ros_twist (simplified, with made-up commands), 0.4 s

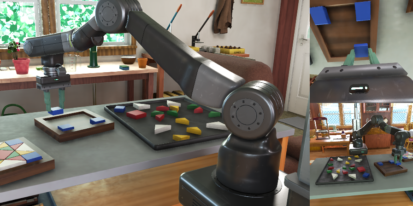R 725 310 942, 0 0 -100, -22 98 0, 40. Base. Camera -445 547 1278, 84 -47 -26, -48 -87 2

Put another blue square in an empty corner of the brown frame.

twist: {linear: {x: 0.031, y: 0.032, z: -0.025}, angular: {x: -0.01, y: 0.01, z: -0.04}}
gripper: {position: 0.035}
cmd_vel: {linear: {x: 0.000, y: 0.000}, angular: {z: 0.000}}
